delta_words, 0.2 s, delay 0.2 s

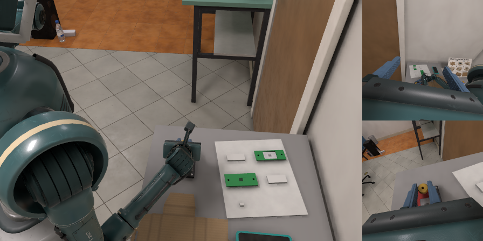R 9 802 713, 7 55 83, 100 1 -9, 25. L -259 267 795, 94 23 -25, -27 5 -96, 110. Base. Camera 864, 0 70 71, 100 0 0

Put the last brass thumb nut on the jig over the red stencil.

R down 9 tipaway 0 close 13 L right 0 B500500500
